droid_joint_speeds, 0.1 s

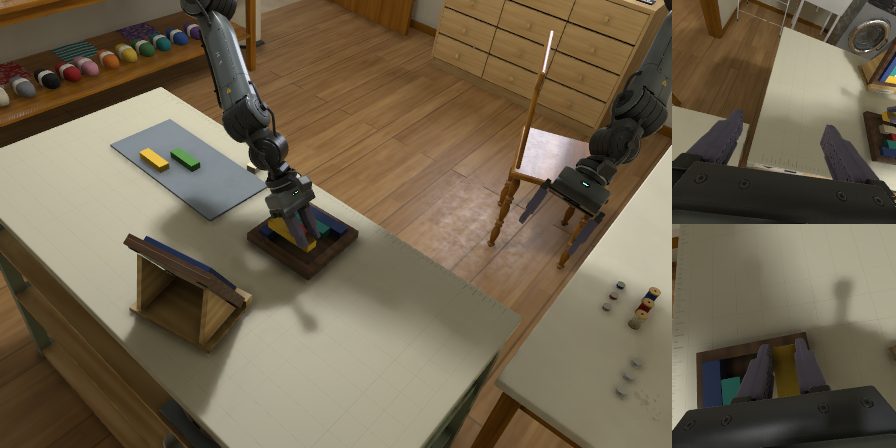R joints 27 31 -71 76 -28 -13 -150, 420 -63 87, 22 55 -81, 93 -37 0, 28. L joints -43 67 -1 108 -8 1 -120, 387 403 252, 68 -35 -64, -36 -92 13, 94. Torso joints 786. Base. Camera 1255 179 939, -72 -16 -68, -30 95 10

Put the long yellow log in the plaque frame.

[0.00, -0.17, -0.05, -0.30, 0.08, 0.12, -0.10, 1.00, 0.00, 0.01, 0.01, 0.00, 0.00, 0.00, 0.01, 0.00, 0.000, 0.000, 0.000, 0.00]
